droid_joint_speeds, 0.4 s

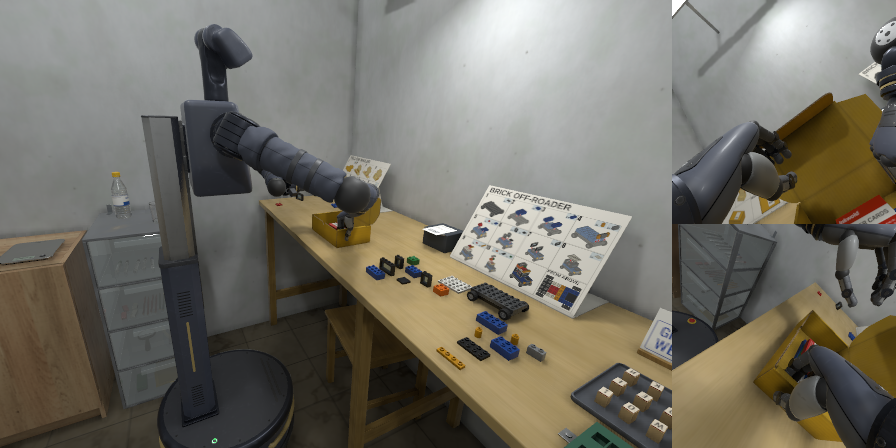R joints 60 40 -81 91 100 -57 -61, 473 -93 41, 0 1 -100, -17 98 1, 3, tips 15 37 123, 20 56 124, 4 54 125, -13 51 121, -28 53 110. L joints 54 33 -102 129 -43 -99 93, 473 60 185, 80 -2 -60, -60 2 -80, 20, tips 15 -29 124, 21 -64 126, 4 -64 125, -13 -66 121, -27 -67 109. Torso joints 806. Base. Camera -91 -1088 477, 44 84 -32, 89 -46 3

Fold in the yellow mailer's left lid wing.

[0.00, 0.01, 0.00, 0.00, 0.01, 0.00, -0.01, 1.00, -0.003, -0.001, 0.000, 0.000, 0.000, 0.000, -0.001, 0.002, 0.004, 0.000, 0.000, 0.000, 0.000, 0.000, 0.000, 0.26, 0.84, 0.09, 0.12, 0.46, 1.13, 0.24, 0.79, 0.000, 0.000, 0.000, 0.000, 0.000, 0.000, 0.000, 0.000, 0.000, 0.000, 0.000, 0.000, 0.000, 0.000, 0.000, -0.001, 0.000, 0.000, 0.000]
